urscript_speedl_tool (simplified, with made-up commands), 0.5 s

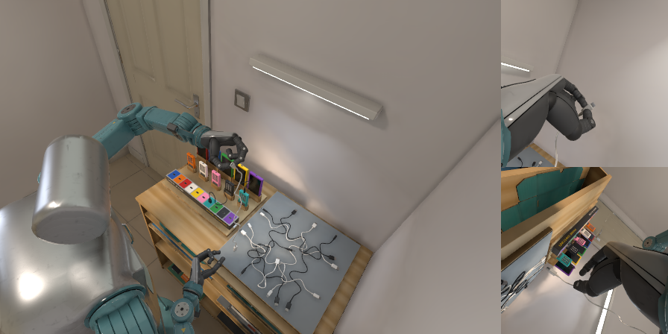R -31 915 434, 80 8 59, -59 0 81, 5, tips 15 32 124, 16 61 125, 6 44 75. L 4 474 460, 35 27 -90, -87 46 -21, 1, tips 19 -34 107, 19 -55 109, 6 -46 62. Base. Camera 1843, 6 71 70, 100 -9 0

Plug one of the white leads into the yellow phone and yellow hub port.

right: speedl(in_tool([0.028, -0.002, 0.030, -0.06, 0.65, -0.03]), a=5)
right: rq_move(169)
right: set_thumb([0.000, -0.023, 0.000])
right: set_index([-0.001, 0.024, 0.000])
right: set_middle([0.000, 0.000, 0.000])
left: speedl(in_tool([-0.037, 0.037, 0.008, 0.00, 0.00, 0.00]), a=5)
left: rq_move(255)
left: set_thumb([0.000, 0.000, 0.000])
left: set_index([0.000, 0.000, 0.000])
left: set_middle([0.000, 0.000, 0.000])
set_base([0.000, 0.000, 0.000])
